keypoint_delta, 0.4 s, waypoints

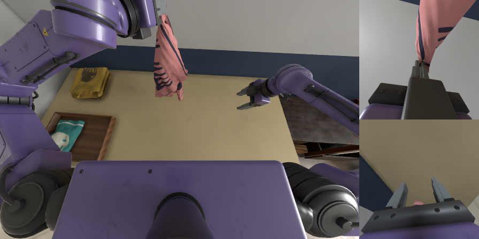R 295 490 318, -29 93 21, -9 19 -98, 63. L -50 163 393, 44 27 86, -89 22 39, 2. Base. Head 0 66. Camera 1486, 0 91 41, 100 0 0

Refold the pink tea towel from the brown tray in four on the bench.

R506490513443472504433468504 L500500500503500499495501502 B500500500
